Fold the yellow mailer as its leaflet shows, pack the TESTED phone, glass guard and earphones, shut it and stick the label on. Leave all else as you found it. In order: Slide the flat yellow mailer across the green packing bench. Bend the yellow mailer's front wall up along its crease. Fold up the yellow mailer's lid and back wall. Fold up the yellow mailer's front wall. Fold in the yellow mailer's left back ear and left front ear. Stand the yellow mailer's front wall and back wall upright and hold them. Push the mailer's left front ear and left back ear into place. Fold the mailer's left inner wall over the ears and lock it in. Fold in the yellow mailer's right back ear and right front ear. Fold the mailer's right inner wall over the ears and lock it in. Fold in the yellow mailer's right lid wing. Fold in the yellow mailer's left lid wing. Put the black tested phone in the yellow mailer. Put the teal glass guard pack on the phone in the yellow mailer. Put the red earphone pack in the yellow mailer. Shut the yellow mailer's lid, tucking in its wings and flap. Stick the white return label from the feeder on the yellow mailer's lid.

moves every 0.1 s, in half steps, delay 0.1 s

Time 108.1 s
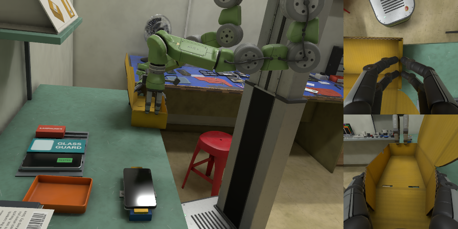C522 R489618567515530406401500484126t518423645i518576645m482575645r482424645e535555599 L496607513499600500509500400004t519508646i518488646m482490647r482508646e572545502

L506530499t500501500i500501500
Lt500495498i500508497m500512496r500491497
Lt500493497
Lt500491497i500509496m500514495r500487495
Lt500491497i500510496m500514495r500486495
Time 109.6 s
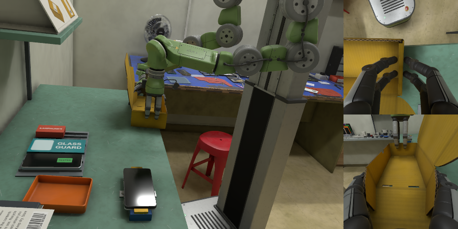C522 R488618567515530406401500484126t518423645i518576646m482575645r482424645e536555599 L496611513500600500509500400015t519515647i518484646m482485647r482514647e572546502

hold
L503496499
L503490499
L503482499
L501478498
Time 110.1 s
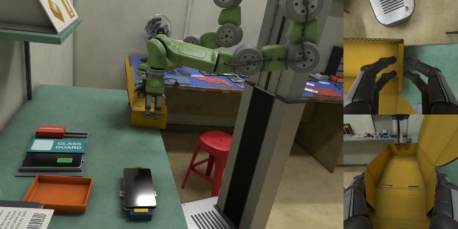C522 R488618567515530406401500484126t518423645i518576646m482575645r482424645e536555599 L496609513500600500509500400019t519518647i518483646m482483646r482517647e573545502

L501478498
L503478499
L503480499
L504488498
hold
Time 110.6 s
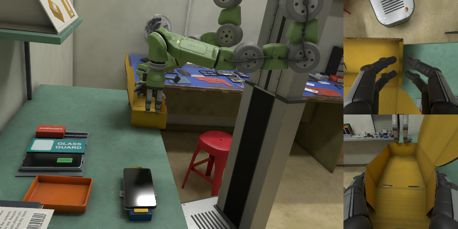C522 R488618567515530406401500484126t518423645i518576646m482575645r482424645e536555599 L496604513500600500509500400019t519518647i518483646m482483646r482517647e572543502

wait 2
Lt500494500i500504500m500505500r500494500
hold
Li500504500
Lt500494500i500504500m500505500r500494500
Lt500495500i500504500m500505500r500494500
